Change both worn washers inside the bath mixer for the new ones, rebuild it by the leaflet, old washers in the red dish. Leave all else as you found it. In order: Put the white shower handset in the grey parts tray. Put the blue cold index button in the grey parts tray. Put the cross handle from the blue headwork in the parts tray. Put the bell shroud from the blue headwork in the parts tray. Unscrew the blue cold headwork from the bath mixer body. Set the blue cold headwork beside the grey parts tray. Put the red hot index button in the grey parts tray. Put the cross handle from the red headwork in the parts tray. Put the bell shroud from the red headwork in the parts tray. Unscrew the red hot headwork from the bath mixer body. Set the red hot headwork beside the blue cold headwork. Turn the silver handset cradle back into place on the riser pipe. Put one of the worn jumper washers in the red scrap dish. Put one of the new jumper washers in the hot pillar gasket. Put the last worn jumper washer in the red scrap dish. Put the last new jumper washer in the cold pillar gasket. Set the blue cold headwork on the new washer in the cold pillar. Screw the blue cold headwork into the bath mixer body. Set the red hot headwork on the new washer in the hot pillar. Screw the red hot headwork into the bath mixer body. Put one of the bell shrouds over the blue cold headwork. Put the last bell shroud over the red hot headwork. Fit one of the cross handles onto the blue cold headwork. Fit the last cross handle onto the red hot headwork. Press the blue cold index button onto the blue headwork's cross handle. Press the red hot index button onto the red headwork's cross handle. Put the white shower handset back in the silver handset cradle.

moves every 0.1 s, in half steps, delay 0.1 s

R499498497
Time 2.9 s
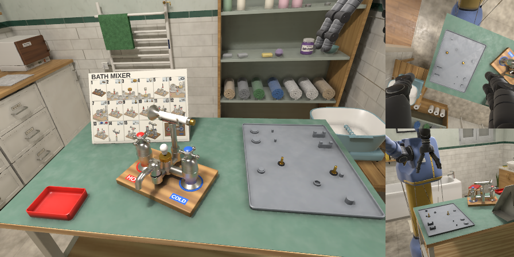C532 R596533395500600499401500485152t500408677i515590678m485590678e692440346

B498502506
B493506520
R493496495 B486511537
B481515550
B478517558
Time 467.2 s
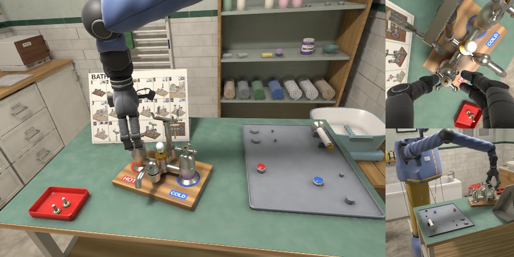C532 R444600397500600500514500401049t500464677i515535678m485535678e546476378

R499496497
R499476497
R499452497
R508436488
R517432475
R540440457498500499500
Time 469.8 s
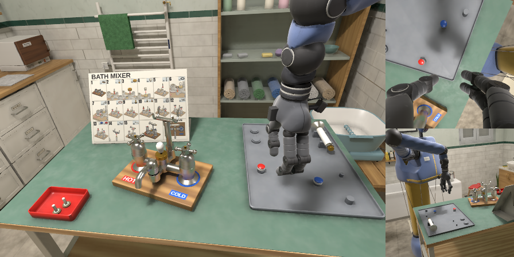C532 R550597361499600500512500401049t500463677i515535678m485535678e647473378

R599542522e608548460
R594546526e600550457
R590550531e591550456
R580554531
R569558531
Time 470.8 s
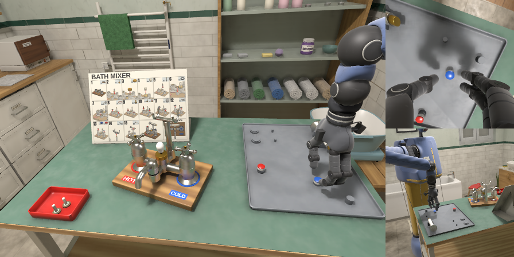C532 R586622374500600500511500401049t500463677i515535678m485535678e684495362

R499500497
hold
hold
R498508499t500502500i500497500m500498500e500500500
R498520499t500511500i500495500m500490500
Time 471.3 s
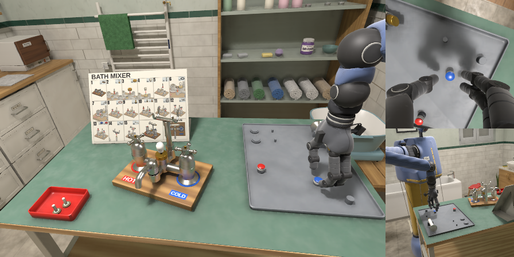C532 R586623374500600500511500401049t500463677i515535678m485535678e685496362

R498522499i500495500
R499516497t500505500i500495500m500495500
R499510497t500502500i500495500m500497500
R499506497i500499500m500499500
Rt500504499i500498499m500497499
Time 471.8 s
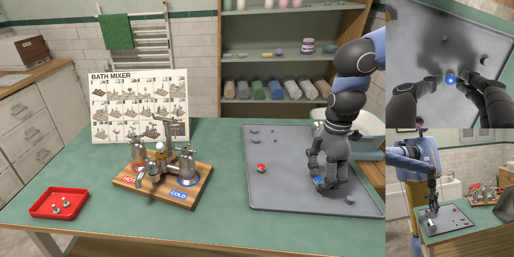C532 R586629374500600500511500401031t500473677i515527678m485526678e683497363

Rt500501500i500497500m500499500
Rt500503499i500497499m500498499
Rt500506498i500495499m500496499
Rt500503500i500497500m500497500
Rt500502501i500491501m500492501
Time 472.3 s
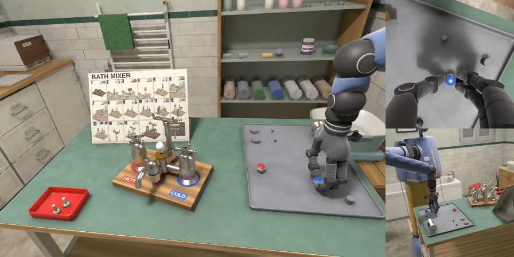C532 R586629374500600500511500401024t500477675i515524677m485523677e683497363

Rt500502501i500496501m500498501
Rt500503501i500496501m500496501
Rt500501499i500498499m500499499
Rt500506498i500494498m500494498
R497498498t500511495i500490496m500490496
Rt500513495i500490496m500490496
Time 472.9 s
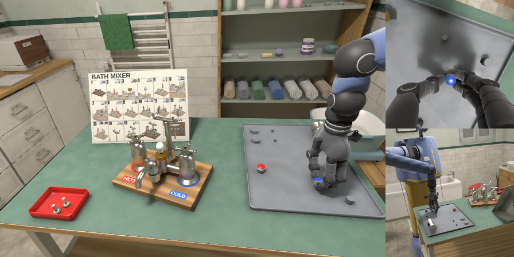C532 R586629374500600500511500401016t500480676i515518678m485518678e683497363

Rt500513495i500489496m500490496
hold
Rm500490497
hold
R499494497
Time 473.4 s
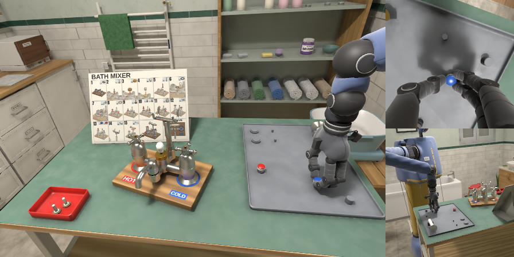C532 R585629374500600500511500401013t500481676i515517677m485517677e683497363

R499480497
R492464497
R471446500500506500500
R446432504500512500500e458460522
R423430505498518499500
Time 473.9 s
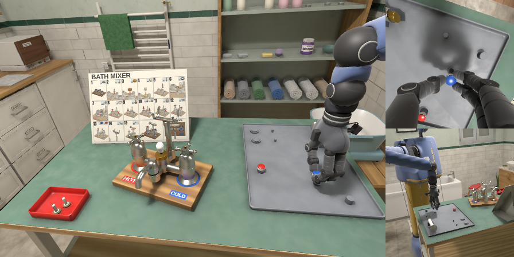C532 R583622374499600500509500400013t500481676i515517677m485517678e682494364

R411434506498522499500
R408442507500528500500
R405446507500532500500e417460535
R403450506500532500500e411460533
R401452507500532500500e412468532
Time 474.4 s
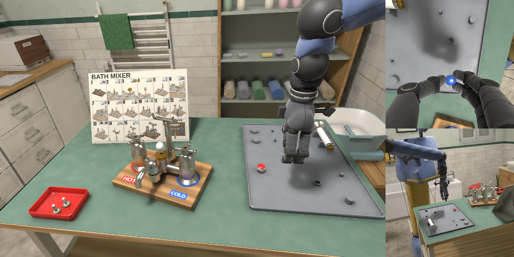C532 R557605377500600500483500401013t500481676i515516677m485517678e661482374

R399456508500534500500e416476530
R398460507499536502500e412478525
R398462507501534503500
R398462507502534501500e406462513
R396466506500532500500e398448507
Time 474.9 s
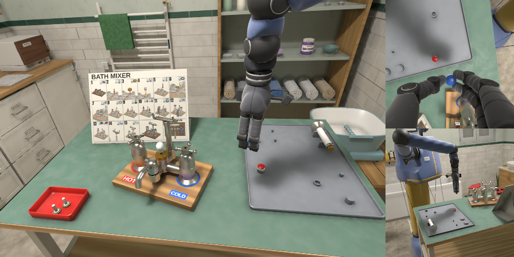C532 R530594379500600500452500412013t500481676i515516677m485517678e635473382

R395468508500530500500e401466507
R395472508502528501500e409486508
R395476508501526503500e411496506
R397482509501518503500
R399490508502512501500
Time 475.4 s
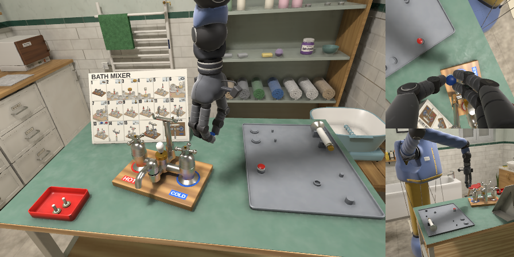C532 R501587382501600499431500428013t500481676i515516677m485517678e606464384

R413500506
R436510502
R461514500e463512501
R478514500
R491512499
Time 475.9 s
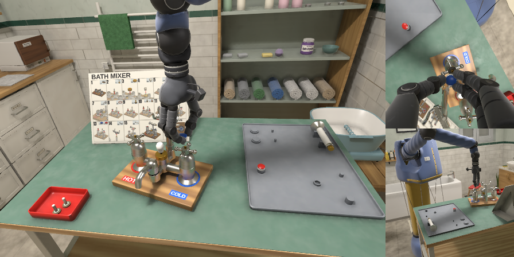C532 R483589384501600500428500431013t500481676i515516677m485517678e587466384

R497510498
R497506498i500491497
R497502498
hold
hold
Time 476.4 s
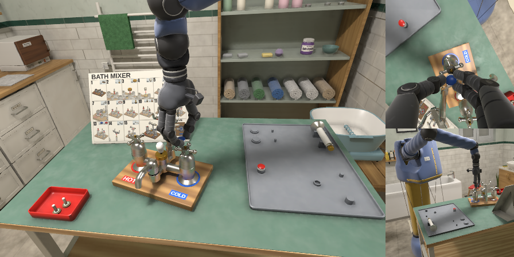C532 R482592384500600500428500430013t500481676i515517678m485517678e585468385

hold
R499498497
hold
R499500497
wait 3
R503498495
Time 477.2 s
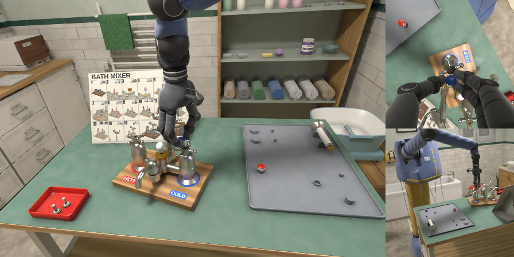C532 R482592384500600500428500430013t500481676i515517678m485517678e585468385

R506498492
R506498492
R504498491
R505498489
R506498487
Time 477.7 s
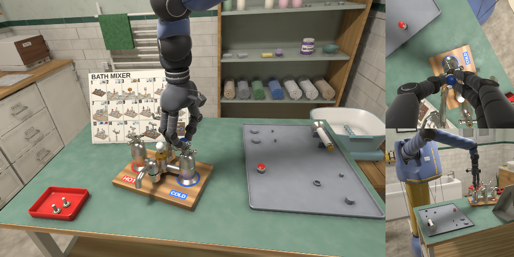C532 R484592383500600500428500430013t500481676i515517678m485517678e586468385

R507500490
R506502492
R502502494
R501502496
R499502497
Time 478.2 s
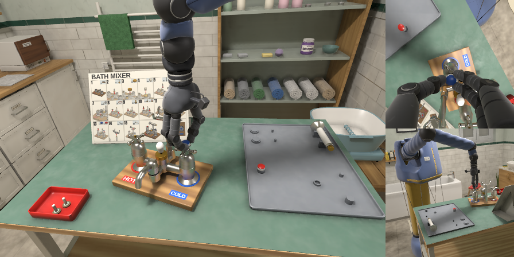C532 R485593381500600500428500430013t500481676i515517678m485517678e588469385

R499502497
R498502496
R498502496
R499502497
R499504497
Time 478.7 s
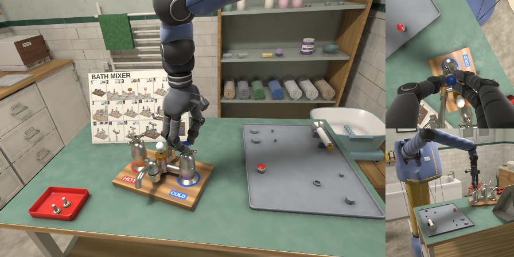C532 R485594381500600500428500430013t500481676i515517678m485517678e588470385

R499506497
R499506497
R499506497
R499508497
R499506497
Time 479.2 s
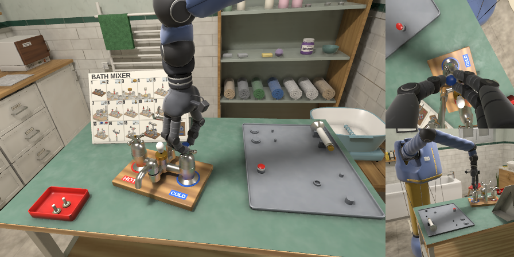C532 R485595381500600500428500430013t500481676i515517678m485517678e587470386

Rm500489496
hold
hold
R499498497
hold
R499498497
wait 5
Rt500509497i500494498m500492497
R499500497t500503499i500498499m500498499
R502502497t500499500i500501500m500501500
Rt500498500i500502500m500502500
Rt500496500i500503500m500503500
